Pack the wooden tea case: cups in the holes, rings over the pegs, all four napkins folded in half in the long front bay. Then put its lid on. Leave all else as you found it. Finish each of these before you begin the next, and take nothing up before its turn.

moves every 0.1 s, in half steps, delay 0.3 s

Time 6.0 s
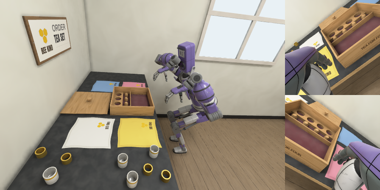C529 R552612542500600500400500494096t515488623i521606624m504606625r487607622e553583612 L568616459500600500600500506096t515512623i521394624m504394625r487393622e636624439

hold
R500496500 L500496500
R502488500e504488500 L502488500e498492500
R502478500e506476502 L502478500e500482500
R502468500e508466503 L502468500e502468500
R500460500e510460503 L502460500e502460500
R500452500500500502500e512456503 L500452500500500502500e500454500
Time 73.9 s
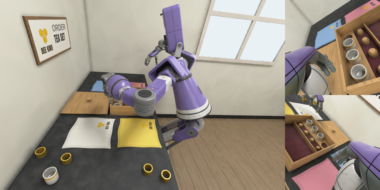C529 R530586575500600500415500448096t515488623i521606624m504606625r487607622e616566600 L453619448500600501538501408057t515489625i524417625m506417625r490460566e511572371

L479500425500468500500
L479500425498468500500
L479500423498470500500
L477500423498470500500e522508497
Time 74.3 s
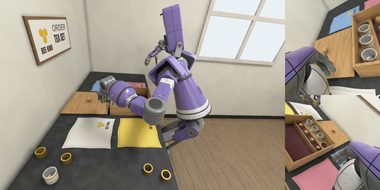C529 R530586575500600500415500448096t515488623i521606624m504606625r487607622e616566600 L449619431500600501560501420057t515489625i524417625m506417625r490460566e522579368

L477500423498468500500e520504497
L477500423500468500500e518504497
L477500423500468500500
L475500419498468500500
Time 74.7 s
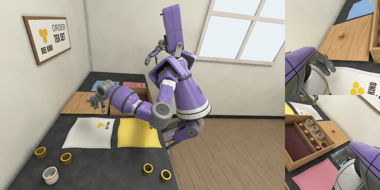C529 R530586575500600500415500448096t515488623i521606624m504606625r487607622e616566600 L444619414500600500577500436057t515489625i524417625m506417625r490460566e528583367

L475498419498470502500
L475502419498468500500
L473502420500468500500
L471502422500468500500
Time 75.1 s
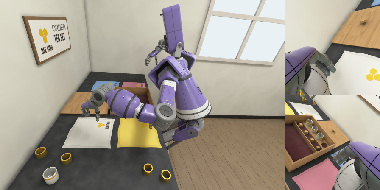C529 R530586575500600500415500448096t515488623i521606624m504606625r487607622e616566600 L439619396500600500590500457057t515489625i524417625m506417625r490460566e531584367

L469504420498468500500
L467506420498468502500e480482499
L465508420498468502500
L465510418498468500500
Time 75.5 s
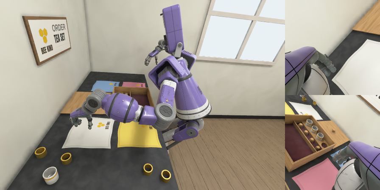C529 R530586575500600500415500448096t515488623i521606624m504606625r487607622e616566600 L434619379500600501598500480057t515489625i524417625m506417625r490460566e530584367

L463512416498468500500
L463514416498470500500
L465518420498474500500
L467526426498478502500
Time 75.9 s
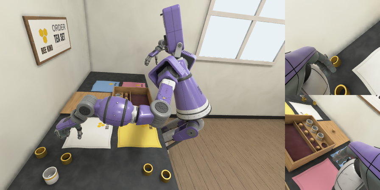C529 R530586575500600500415500448096t515488623i521606624m504606625r487607622e616566600 L427621361500600501600500504057t515489625i524417625m506417625r490460566e524580367

L472532434498482502500
L481536451500488500500
L488538465498492500500
L493532476
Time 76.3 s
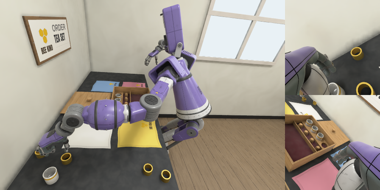C529 R530586575500600500415500448096t515488623i521606624m504606625r487607622e616566600 L419626342500600501597499525057t515489625i524417625m506417625r490460566e511573371

L493522480498496502500
L493510488
hold
hold
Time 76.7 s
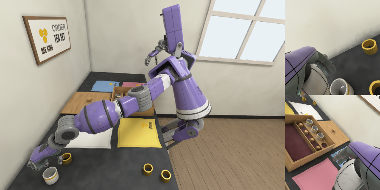C529 R530586575500600500415500448096t515488623i521606624m504606625r487607622e616565600 L417633335501600500595499530057t515489625i524417625m506417625r490460566e503567375

hold
L498504498t500503500i500497500m500497500
L496510498t500504500i500496500m500496500
L496516498
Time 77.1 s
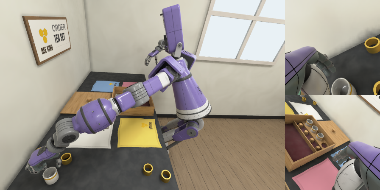C529 R530586575500600500415500448096t515488623i521606624m504606625r487607622e616565600 L416635333500600500595500531057t515489625i524417625m506417625r490460566e500565377

L496520498
L498524498
L498524500
L500522500
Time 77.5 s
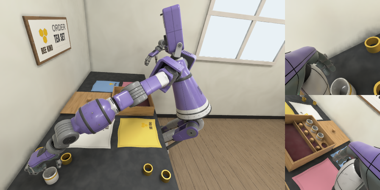C529 R530586575500600500415500448096t515488623i521606624m504606625r487607622e616565600 L416636333500600500595500531064t515493625i524414625m506414625r490460566e497566379

L500518500
L502514500
L502508502
L500504500
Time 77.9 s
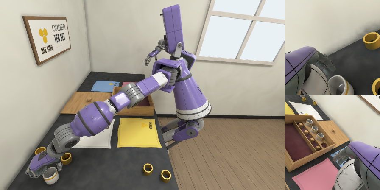C529 R530586575500600500415500448096t515488623i521606624m504606625r487607622e616565600 L415641333500600500595500531064t515493625i524413625m506413625r490460566e494570382

hold
L500500500
hold
hold
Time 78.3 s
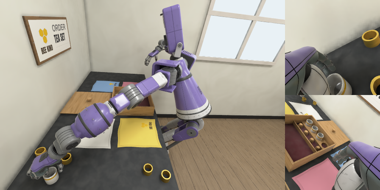C529 R530586575500600500415500448096t515488623i521606624m504606625r487607622e616565600 L415644333500600500595500531064t515493625i524413625m506413625r490460566e494572382

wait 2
Lt500495500i500505500m500505500
hold
Li500505500m500505500
Lt500496500i500505500m500505500
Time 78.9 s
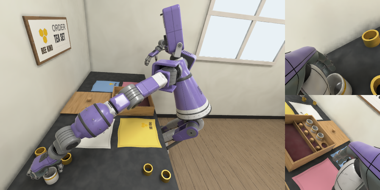C529 R530586575500600500415500448096t515488623i521606624m504606625r487607622e616565600 L415644333500600500595500531064t515493625i524413625m506413625r490460566e494572382

Lt500496500i500505500m500505500
Lt500496500i500505500m500505500
Lt500496500i500505500m500505500
Lt500501500i500505500m500505500
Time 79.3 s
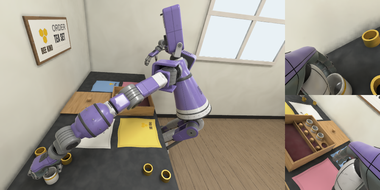C529 R530586575500600500415500448096t515488623i521606624m504606625r487607622e616565600 L415644333500600500595500531052t515487625i524420625m506420625r490460566e494572382

Li500505500m500501500
Lt500495499i499501499m500502499
Lt501486498i499503499m500504498r500500498
Lt502480497i499505499m500507498r500500497
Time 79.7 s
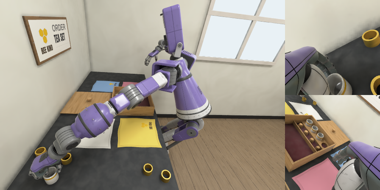C529 R530586575500600500415500448096t515488623i521606624m504606625r487607622e616565600 L415643333500600500595500531046t515487625i524426626m506425626r490460566e494572382

Li499508499m500508498
Li499509499m500510498r500500497
Lt501483497i499510498r500500497
L500500500
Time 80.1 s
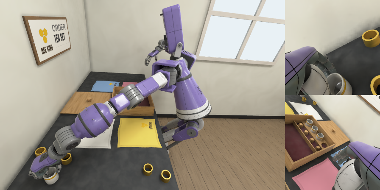C529 R530586575500600500415500448096t515488623i521606624m504606625r487607622e616565600 L415644333500600500595500531043t515483624i524425625m506425625r490459564e494572382

Lr500500497
hold
L500498500
L500486498t500482497r500499498
L500470500
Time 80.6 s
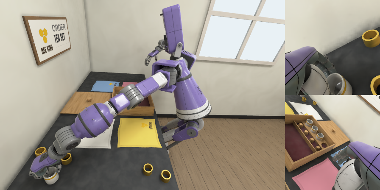C529 R530586575500600500415500448096t515488623i521606624m504606625r487607622e616565600 L415644333500600500595500531043t515484624i524426625m506426625r490459560e494572382

L502454502
L502444504i499508499r500499499
L507446510500504500500
L509454517500508500500e554516463
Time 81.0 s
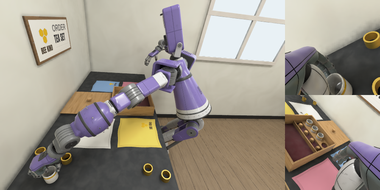C529 R529586575500600500415500448096t515488623i521606624m504606625r487607622e616565600 L415640333500600500595500531043t515484624i524426625m506426625r490459557e495569381

L511458521500508500500e550526471
L515456521498510500500
L522454533500518500500
L529448548500524500500
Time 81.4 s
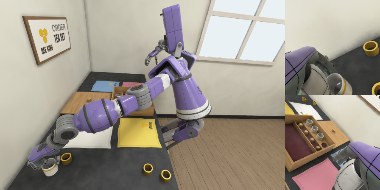C529 R530586575500600500415500448096t515488623i521606624m504606625r487607622e616565600 L417630335500600501596500529043t515484624i524426625m507425625r490458556e505568374

L536450556500528498500
L536458556500530498500
L531470554500532500500
L529480552500534500500e526508492
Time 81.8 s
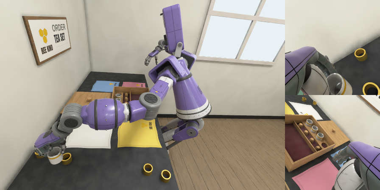C529 R530586575500600500415500448096t515488623i521606624m504606625r487607622e616566600 L421619343499600500599501517043t514484624i524426625m507425625r490458556e516574369

L527486550502534498500
L527490546502532498500
L523492545502532498500
L521494541502532498500
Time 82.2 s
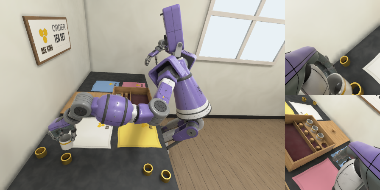C529 R530586575500600500415500448096t515488623i521606624m504606625r487607622e616565600 L429612356499600499600501491043t514484624i524426625m507425625r490458556e524579367

L520494539500532500500
L520494537500530500500
L518496533502528498500
L514496527502528498500
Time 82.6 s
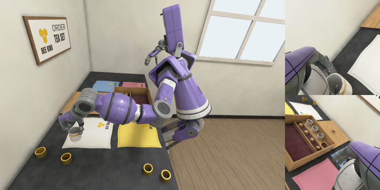C529 R530586575500600500415500448096t515488623i521606624m504606625r487607622e616565600 L434610365500600500595500468043t514484624i524426625m507425625r490458556e526581367

L509498521500524500500
L509500515500520500500
L507500512502514500500
L502498508502510500500
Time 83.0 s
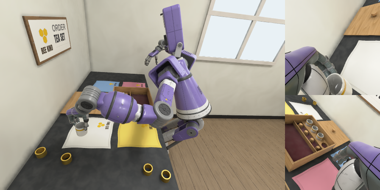C529 R530586575500600500415500448096t515488623i521606624m504606625r487607622e616565600 L438609371500600500587500451043t514484624i524426625m507425625r490458556e526582367

hold
hold
L500500500
hold
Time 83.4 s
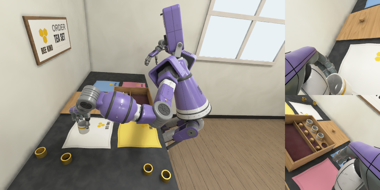C529 R530586575500600500415500448096t515488623i521606624m504606625r487607622e616565600 L439609374499600500580501440043t514484624i524426625m506425625r490458556e526582367

hold
B506495500
B517488500
Lt502482497r500499499 B527481500
B530478500
B526481500
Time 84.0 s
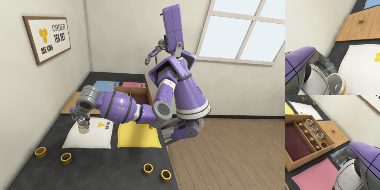C529 R529586576500600500415500448096t515488623i521606624m504606625r487607622e616565601 L438609375499600501580501440043t514484624i524426625m506425625r490458556e525582368

B515489500
L505502492500500500500
hold
hold
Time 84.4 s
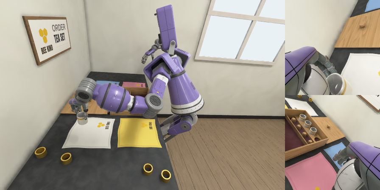C529 R521587591500600499415500448096t515488623i521606624m504606625r487607622e609566614 L431608390500600500580500440043t515484624i524426625m506425625r490457555e518582381

hold
L498498504
hold
hold
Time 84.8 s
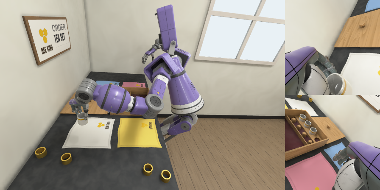C529 R522586590500600500415500448096t515488623i521606624m504606625r487607622e608565615 L432609389500600500580500440043t515484624i524426625m506425625r490457555e518582382

hold
Le494512504
Le491528511
Le487530513
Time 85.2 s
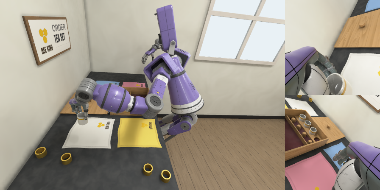C529 R522586590500600500415500448096t515488623i521606624m504606625r487607622e608565615 L431609389500600500580500440043t515484624i524426625m506425625r490457555e518582382

Le487528513
Le485530515
Le483530517
Le481528517
